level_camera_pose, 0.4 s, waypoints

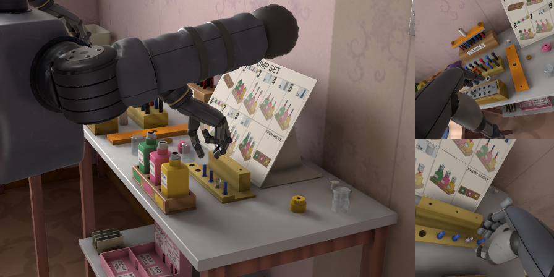R 9 489 1274, 5 100 -1, 100 -5 9, 19, tips 15 30 125, 24 63 126, 7 64 126, -10 40 66, -22 39 60. L -361 333 1592, 0 100 0, -73 0 -68, 96, tips 15 12 123, 21 -106 124, 4 -106 125, -13 -107 122, -28 -104 102. Base. Camera 1413, 0 34 94, 100 -1 0
R502622569505600499600495509019t500500500i500500500m500500500r500500500l500500500 L410583648500600500427500432096t500500500i500500500m500500500r500500500l500500500 B500500500

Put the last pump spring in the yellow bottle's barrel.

R507635569506600498596493473019
